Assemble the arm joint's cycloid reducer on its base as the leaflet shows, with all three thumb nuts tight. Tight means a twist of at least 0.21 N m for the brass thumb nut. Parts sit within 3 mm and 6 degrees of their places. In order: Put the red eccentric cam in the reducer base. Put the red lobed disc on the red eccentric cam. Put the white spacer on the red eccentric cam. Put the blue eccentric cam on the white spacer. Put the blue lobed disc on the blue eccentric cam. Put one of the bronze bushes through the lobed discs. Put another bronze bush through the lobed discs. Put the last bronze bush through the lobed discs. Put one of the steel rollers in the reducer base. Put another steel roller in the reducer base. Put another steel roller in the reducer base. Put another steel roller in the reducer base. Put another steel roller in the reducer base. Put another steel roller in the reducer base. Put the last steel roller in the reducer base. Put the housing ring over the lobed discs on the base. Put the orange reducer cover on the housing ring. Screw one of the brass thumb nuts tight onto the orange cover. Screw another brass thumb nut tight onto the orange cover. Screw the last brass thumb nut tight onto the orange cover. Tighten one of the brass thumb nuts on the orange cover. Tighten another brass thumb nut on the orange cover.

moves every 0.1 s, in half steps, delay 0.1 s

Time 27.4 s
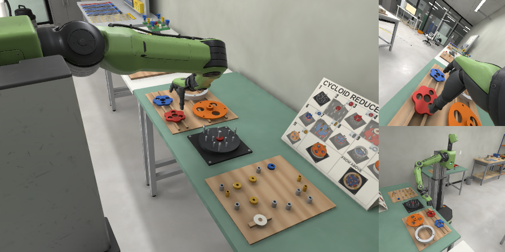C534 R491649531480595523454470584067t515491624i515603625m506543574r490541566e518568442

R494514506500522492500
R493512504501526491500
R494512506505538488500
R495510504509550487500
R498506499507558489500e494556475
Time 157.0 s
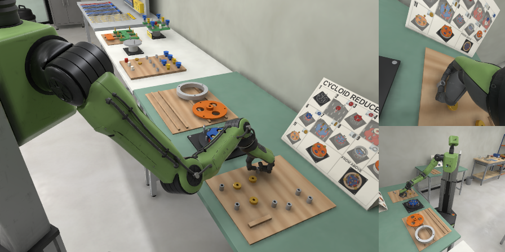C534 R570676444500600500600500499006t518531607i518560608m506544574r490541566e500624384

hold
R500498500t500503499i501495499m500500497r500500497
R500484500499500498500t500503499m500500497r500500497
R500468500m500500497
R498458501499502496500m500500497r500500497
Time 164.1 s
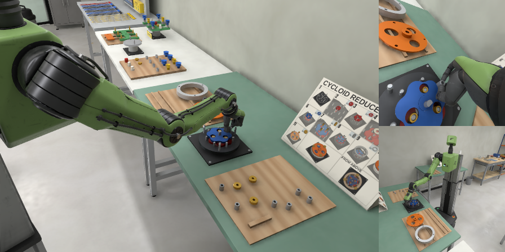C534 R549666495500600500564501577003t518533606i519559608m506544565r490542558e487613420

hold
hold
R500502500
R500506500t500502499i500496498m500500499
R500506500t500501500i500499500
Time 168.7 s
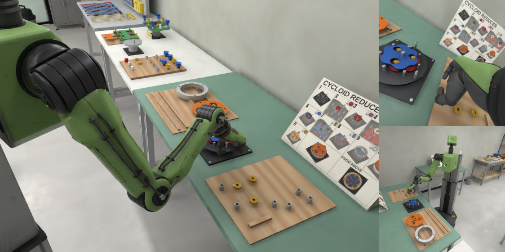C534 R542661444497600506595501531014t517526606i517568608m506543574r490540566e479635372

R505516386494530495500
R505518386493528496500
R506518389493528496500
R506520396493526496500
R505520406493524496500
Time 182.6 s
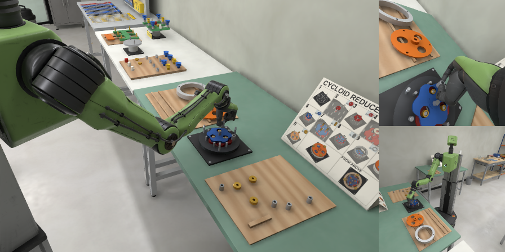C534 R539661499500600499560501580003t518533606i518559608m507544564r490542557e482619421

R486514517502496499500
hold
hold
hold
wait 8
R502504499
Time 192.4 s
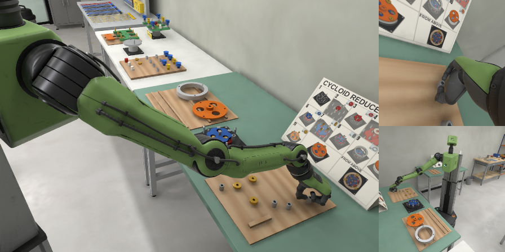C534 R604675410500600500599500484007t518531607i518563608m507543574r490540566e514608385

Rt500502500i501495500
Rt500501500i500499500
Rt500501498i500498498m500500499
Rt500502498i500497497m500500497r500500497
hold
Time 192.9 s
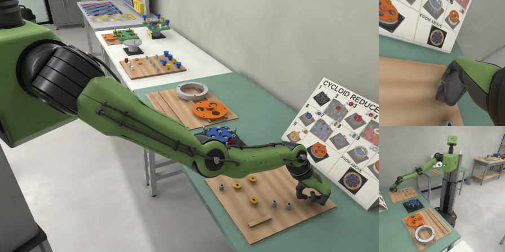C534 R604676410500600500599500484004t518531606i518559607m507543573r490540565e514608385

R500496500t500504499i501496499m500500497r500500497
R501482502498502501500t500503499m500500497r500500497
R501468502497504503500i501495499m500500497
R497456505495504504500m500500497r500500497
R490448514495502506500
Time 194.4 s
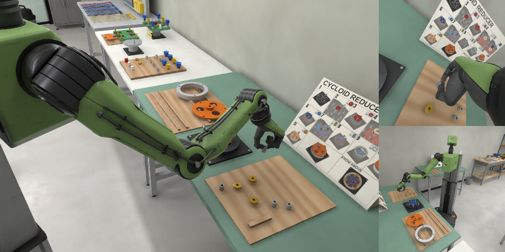C534 R567651451493599487593512535003t518533606i519559609m507544564r490542558e499620396

R417496590506460500500
R417498590508462500500
R417504590510462499500
R417508590510464499500
R418514588510464499500
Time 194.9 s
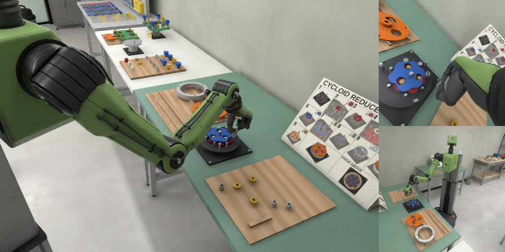C534 R545652475497600493574507567003t518533606i519559609m507544564r490542558e486625408

R420520585508466500500
R426530579508470500500
R436538570508474500500
R455540545506484498500t499501499i501495496r500501500
R476536524504492499500
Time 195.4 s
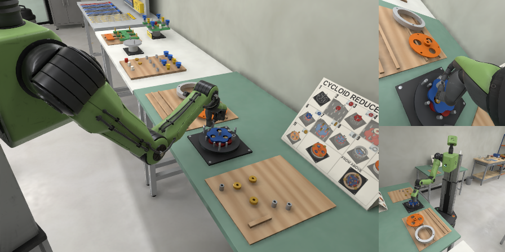C534 R528660495500600499554501584003t518533606i519559608m507544564r490542557e474626416

R490522509
hold
hold
hold
hold
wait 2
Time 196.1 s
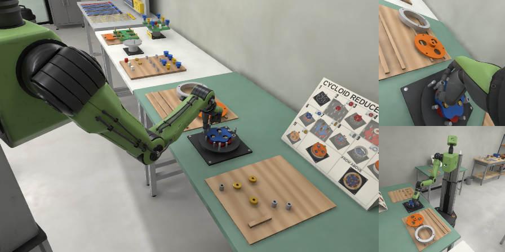C534 R527663496500600500553500585003t518533606i519559607m507544564r490543558e472626417

R498506501
R498512501
R500514500
R502510499
R499506498
R499502498
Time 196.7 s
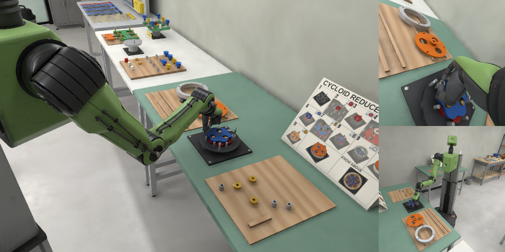C534 R527666496500600500553500585004t518533606i519559607m507544564r490543558e472627416

hold
R500500500
hold
hold
R500506500
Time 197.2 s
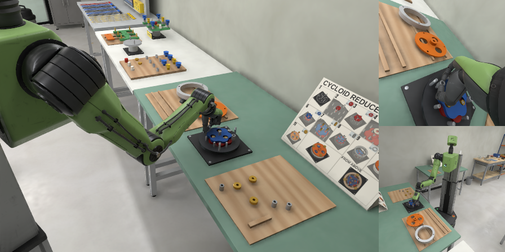C534 R527666496500600500553500585004t518533606i519559607m507544564r490543558e472627416

R500510500i500496499
R500508500t500501500i500499500
Rt500499500i500501500
Rt500497500i500502499
Rt500496501i500503499
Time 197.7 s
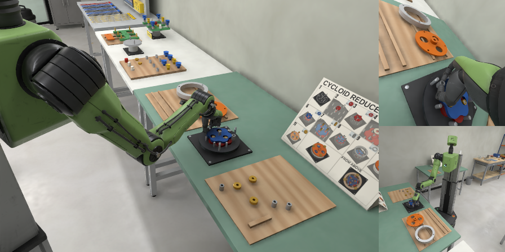C534 R527667496500600500553500585005t518532606i518560608m507544564r490543558e472627416

Rt500496500i500503500
Rt500499500i500504500m500499504r500499503
Rm500500506r500499505
R500496500t499501500i499502500m500500506r500499505
R500486500t499500500m499500506r500499505
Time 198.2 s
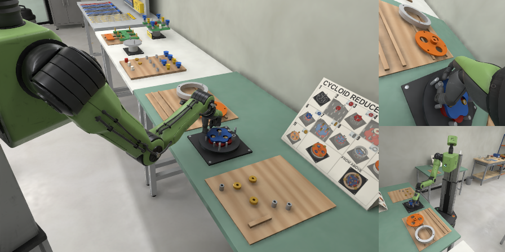C534 R527667496500600500553500585010t518529606i518565607m507544569r490542561e472627416

R500476500r500499504
R498472501m500500503
R498474501
R500486500m500500501
R500496500
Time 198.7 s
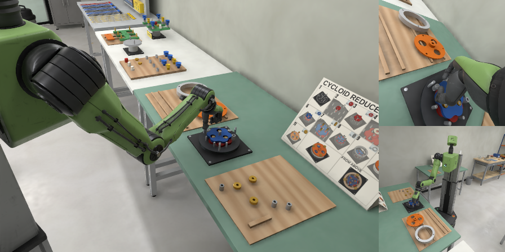C534 R527661496500600500553500585011t517529606i517566608m506544574r490541566e473626417

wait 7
Rt500500501i500500502
Rt501494508i499508510m500501510
Rt501481516i500521516m499510530
Rt499467516i503533514m498538547
Rt498467508i504531505m500553540
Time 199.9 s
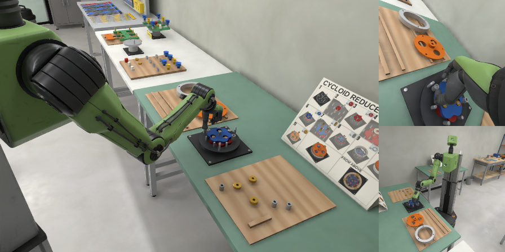C534 R527661496500600500553500585045t518511622i517588624m505553606r490541566e473626417

Ri505517500m501550520
Rt498490498i505507499m502530503
Ri503502500m501514499
hold
Rt500499500m500502500
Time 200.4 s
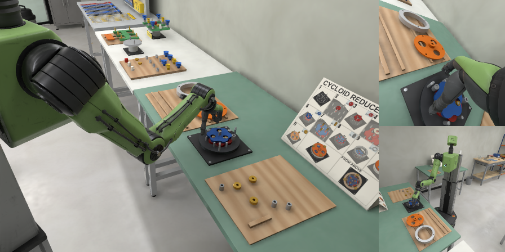C534 R527661496500600500553500585096t515488623i523606624m506606625r490541566e473626417

hold
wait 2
R506488486500506500500t500513501i500493501m500492500
R517478468501512502500t500517501i500488501m500488500
R532478440497524505500t500515501i500487501m500488500
R543480416498532507500t500513500i500488500m500488500
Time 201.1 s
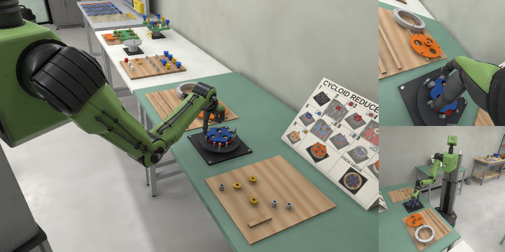C534 R530658488498600500561501579077t515503624i523594625m506596625r490541566e475628413

R550486403497538505500t500513500i500488500m500488500
R550492399497540505500t500513500i500489500m500488500
R552496398497542503500t500511500i500489500m500488500
R554498398496542501500t500509500i500488500m500488500
R552502398496542501500t500509500i500488500m500488500
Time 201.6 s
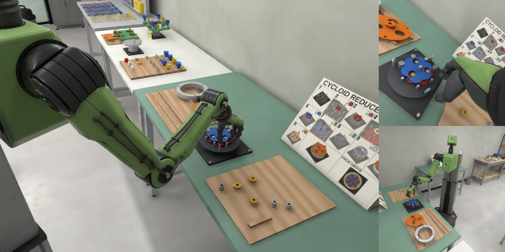C534 R544655461495600499587505550041t515520624i523576626m506577625r490541566e483631394

R552504396496544499500t500499500i500499500m500499500
R552504396496544499500t500505499i500497499m500497499r500500498
R552504398495542497500t500499500i500499500m500499500r500499500
R552508398494544495500t500504499i500495499m500496499
R552510396496544495500t500505499i500495499m500496499r500500497
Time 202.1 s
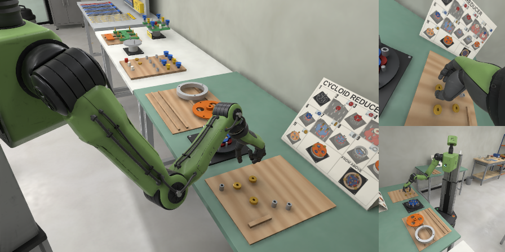C534 R558657433495600498599505510031t515524624i523570625m506571625r490540565e492629375

R550512397496544493500t500499500i501500500m500501500r500500501
R550514399498544492500t500502500i500500501m500499500r500501500
R546518406498540492500t500499501i500500501m500499501r500500502
R539522417498532494500t500502500i500499500m500499500
R528524441498522494500t500500501m500498501r500500501
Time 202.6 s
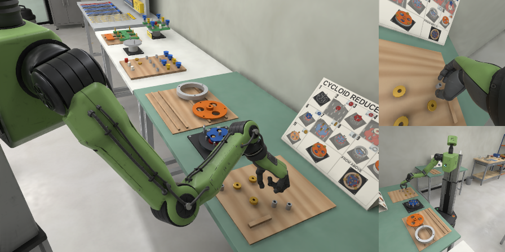C534 R571662407500600497596499472026t515527624i524568625m506568625r490540565e497623360

R516522464501512498500
R507512483499506498500
hold
hold
hold
R500500500500500500500
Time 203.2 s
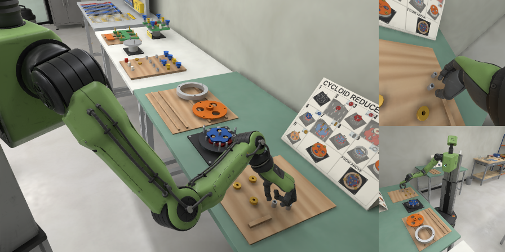C534 R573665402501600497594498466025t515527625i524567625m506567626r490540566e498622358

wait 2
R500504508502496499500
R503510516502494501500
R505516515502496501500
R504520513502496501500
R502522508502496501500
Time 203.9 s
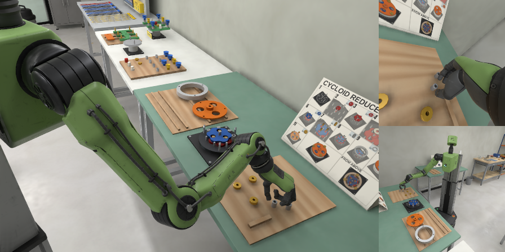C534 R574668405501600499595499469025t515527625i524567625m506567626r490540566e497623360

R501520502t500505499i500496500m500495499
R500512500t500506499m500494499
Rt500505500i500495500m500495500
Rt500503500i500495500m500496500
Rt500503500i500495500m500496500
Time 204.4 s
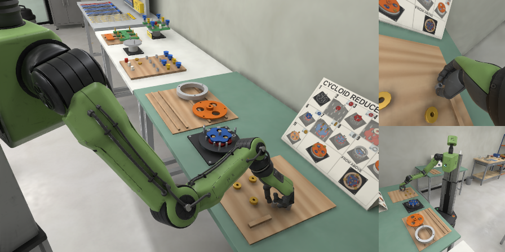C534 R574671406500600500596500470015t515532624i524563625m506561625r490540566e496624361

Rt500504500i500495500m500495500
Rt500504500i500495500m500495500
Rt500499500i500495500m500495500
Rt500503499i499499499m500499499
Rt500508497i499498498m500498498r500500498
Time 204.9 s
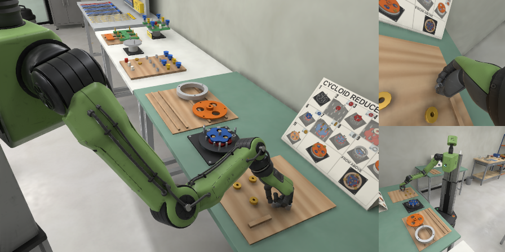C534 R574671406500600500596500470009t515532625i524557626m506556626r490540566e497624361

Rt501514496i499497499m500497498r500500497
Ri499496499m500496498
Rt501511497i499495498r500500497
Ri498494497m499494497r500500497
R500498500t501509497
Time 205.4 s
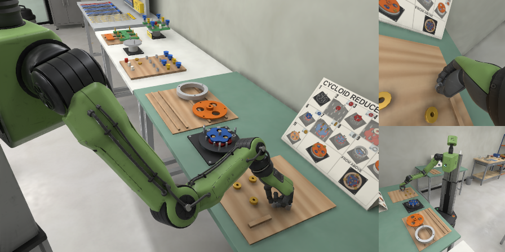C534 R574671406500600500595500470007t515536624i524558625m506557625r490541562e496624361

R498486501t501510497i499494498r500500497
R498470501498502499500
R497458503498502499500
R493450512498498499500m500496498r500501497
R479444534496488501500
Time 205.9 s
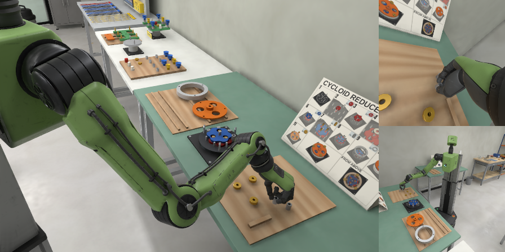C534 R574664406501600499595498470006t515536624i524558625m506556625r490541559e498623360

R463442557497476503500
R450448576497466505500r500501499
R443460587498460507500
R440470592500456506500
R441476594501454504500
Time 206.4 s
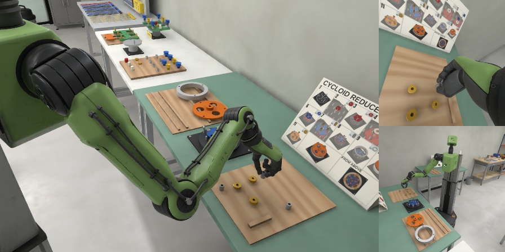C534 R562651424499600496600501498006t515536624i524558625m506556625r490542556e495626371

R439482594503454503500
R437488595503454503500
R436492597503454503500
R436496597503454503500
R436502597504454501500
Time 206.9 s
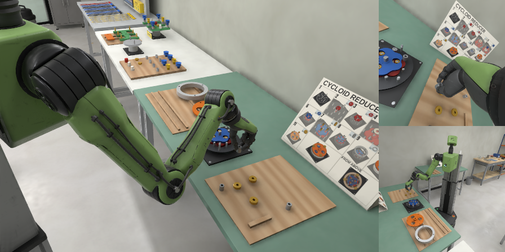C534 R545647450497600497591504541006t515536624i524558625m506556625r490542556e485631389

R436506597504454501500
R435514593504456499500
R436520593504458499500
R444530582504464499500
R452540569503470497500
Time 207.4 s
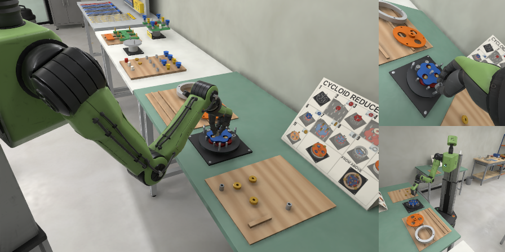C534 R528650476499600499566501575006t515536624i524558625m506556625r490542556e472632406

R469542543501482498500
R483536520502492499500
R494522506
hold
R498500501
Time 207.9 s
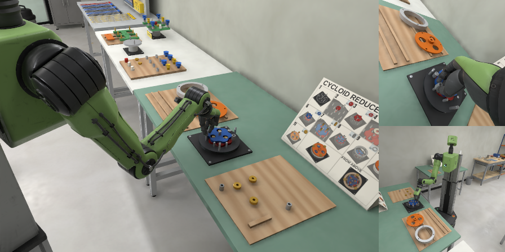C534 R523659484500600500557500582006t515536624i524558625m506556625r490542556e468632408

hold
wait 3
R500504500
R502510499
R502514499
R500512500
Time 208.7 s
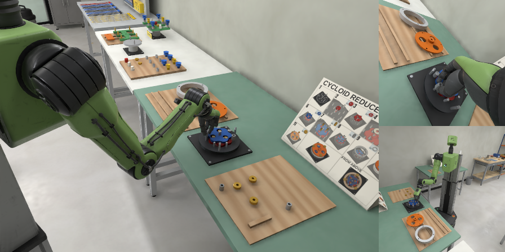C534 R523660484500600500557500582006t515536624i524558625m506556625r490542556e467632407

R500506500t500510497r499501500
R500502500
hold
hold
hold
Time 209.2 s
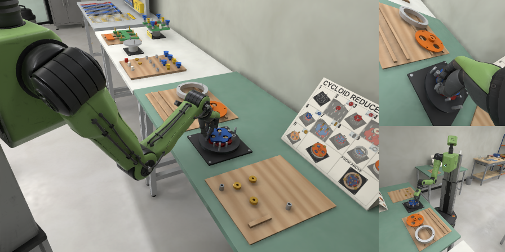C534 R523662484500600500557500582006t515536624i524558625m506557625r489543556e467633407

R500502500
R500504500t500507498i499496499m500497499
Rt500503500i500499500m500499500
Rt500499500i500501500m500501500
R500500500t500498500i500502500m500502500
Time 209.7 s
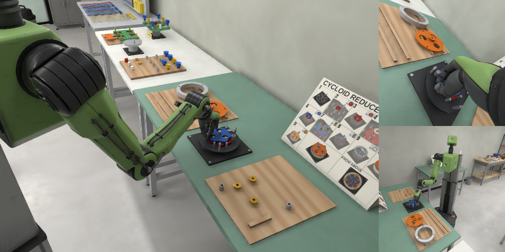C534 R523662484500600500557500582008t515535624i524558625m506557625r489543556e467633407

Rt500497500i500503500m500503500
Rt500497500i500504500m500504500
Rm500504500r500499501
Rt500498500r500499505
Rr501497507
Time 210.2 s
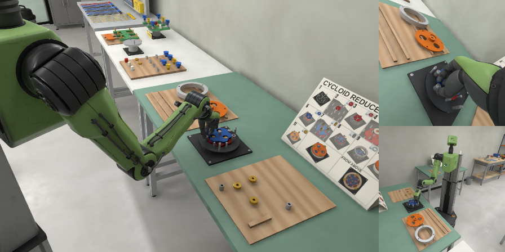C534 R523662484500600500557500582016t514531624i524563625m506562625r489543557e467633407

Rm501501500r501498507
R500496500i499501500r500499505
R500482500r500500503
R501466498500502500500
R513458481500508500500
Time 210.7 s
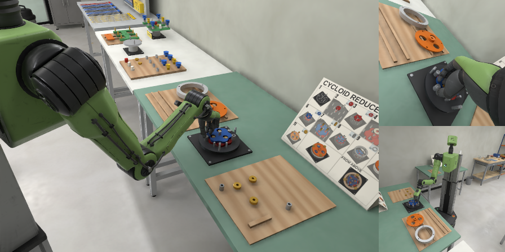C534 R523660484500600500557500582018t514530624i523564625m507563625r490540565e468632408

R528460462498516501500t501496500i500503500m500504500
R546472438497526503500
R559484421495536504500
R565494413494540502500
R569498410494540502500
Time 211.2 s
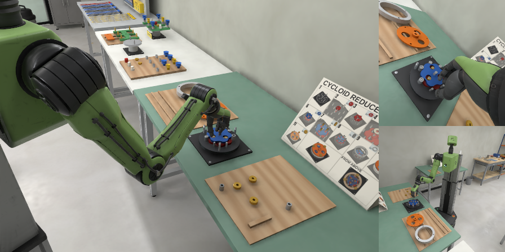C534 R534652469498600498574502567025t515527624i523567625m507567625r490540566e478632398

R567502410494542502500
R567504410494542500500
R568506408494542500500
R568508408496544499500
R568510408495544497500
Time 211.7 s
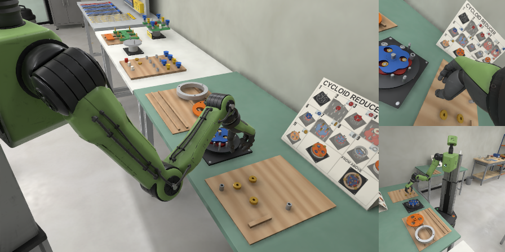C534 R552653444496600495595506532025t515526624i523567625m507567625r490540566e490629382

R566512409495544497500
R566514409497544497500
R566514409498544494500
R564516409500544494500
R563518412500542494500
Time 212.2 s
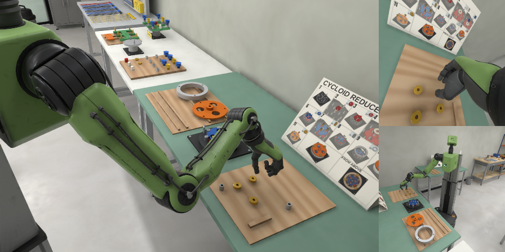C534 R570657419496600494599503489025t515526624i523567625m507567625r490540566e499623369

R556522418502538493500
R549526428502532493500
R534526448503522495500
R522522468503512495500
R508512485
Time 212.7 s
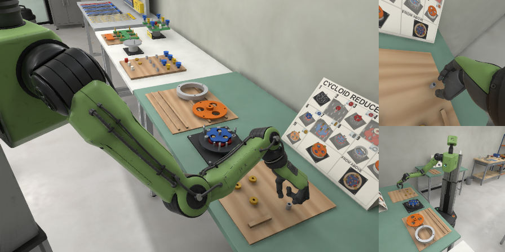C534 R583664401500600497592499461025t515526624i523567625m507567625r490540566e503619364

R500502494
hold
hold
R500500500
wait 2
R502504508502496499500
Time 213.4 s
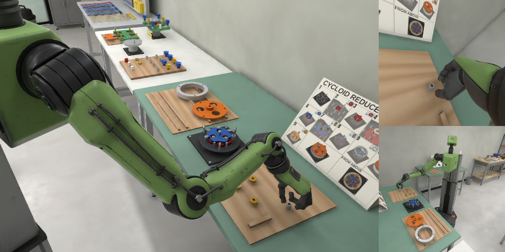C534 R584665400501600497592498460025t515526624i523567625m507567625r490540566e503619363

R505510515502494501500
R505516517502494501500
R505520515502494501500
R502522508
R501520502502498499500t500505500i500496500m500496500
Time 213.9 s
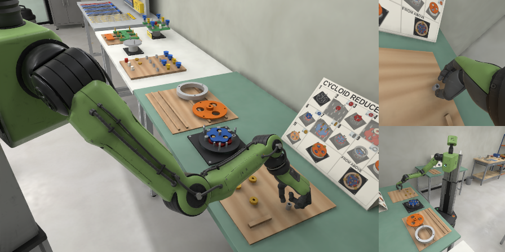C534 R585669403500600499594500465025t515526624i523567625m507567625r490540566e503620366

R500512500t500506500i500495500m500495500
Ri500495500m500495500
Rt500505500i500495500m500495500
Rt500504500i500495500m500495500
Rt500504500i500495500m500495500
